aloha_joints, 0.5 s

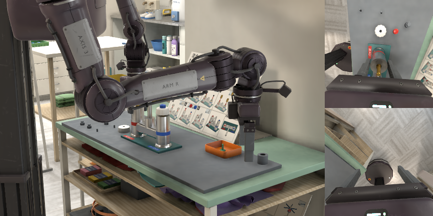R joints 12 -5 -26 87 7 -100 19, 477 -36 178, 0 0 -100, 0 -100 0, 110. L joints 1 102 -74 98 -16 4 42, 159 566 118, 0 0 -100, 77 63 0, 49. Torso joints 931. Base. Camera 335 -1282 608, -5 97 -25, 100 4 -2
[0.013, 1.781, -1.297, 1.717, -0.277, 0.069, 0.725, 0.45, 0.215, -0.082, -0.459, 1.518, 0.128, -1.748, 0.338, 1.00, 0.931, 0.000, 0.000, 0.000]

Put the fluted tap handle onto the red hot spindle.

[0.020, 1.850, -1.298, 1.779, -0.278, 0.079, 0.740, 0.53, 0.214, -0.082, -0.458, 1.519, 0.128, -1.748, 0.337, 1.00, 0.931, 0.000, 0.000, 0.000]
